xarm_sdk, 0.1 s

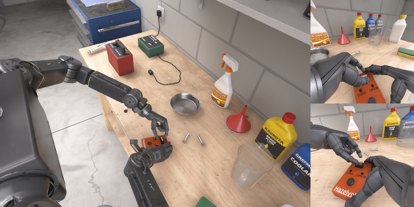R 452 62 18, 23 67 -71, 95 -30 2, 81, tips 16 -20 98, 19 100 98, 4 100 100, -10 100 97, -24 91 84. L 485 70 62, -21 -63 -75, -95 31 0, 9, tips 13 -24 105, 13 -54 105, 5 -37 62, -8 -34 55, -18 -33 50. Camera 203 -371 794, 35 61 -71, 87 -49 0
right.set_servo_cartesian([452.1, 62.1, 18.1, 178.2, -45.1, 73.9])
right.set_gripper_position(850)
right.move_thumb(16.3, -19.8, 98.1)
right.move_index(18.8, 99.6, 97.9)
right.move_middle(4.1, 99.6, 99.7)
right.move_ring(-9.8, 99.6, 96.8)
right.move_little(-23.7, 90.5, 83.6)
left.set_servo_cartesian([484.8, 70.2, 61.6, 179.7, -41.6, -108.0])
left.set_gripper_position(95)
left.move_thumb(13.0, -24.0, 104.6)
left.move_index(13.1, -54.4, 105.4)
left.move_middle(5.3, -36.8, 62.5)
left.move_ring(-8.4, -33.7, 55.4)
left.move_little(-17.7, -32.6, 50.1)

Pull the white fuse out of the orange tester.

right.set_servo_cartesian([452.8, 62.7, 13.9, 178.5, -45.0, 73.6])
right.move_thumb(10.3, -2.8, 104.1)
right.move_index(16.8, 86.6, 102.9)
right.move_middle(4.1, 91.6, 101.6)
right.move_ring(-9.8, 93.5, 98.8)
right.move_little(-23.8, 90.3, 83.8)
left.set_servo_cartesian([487.2, 71.0, 60.9, 179.7, -41.6, -107.9])
left.set_gripper_position(102)
left.move_thumb(12.8, -24.1, 104.6)
left.move_index(13.0, -54.8, 105.5)
left.move_middle(5.3, -36.9, 62.4)
left.move_ring(-8.5, -34.6, 55.6)
left.move_little(-17.4, -32.6, 50.0)
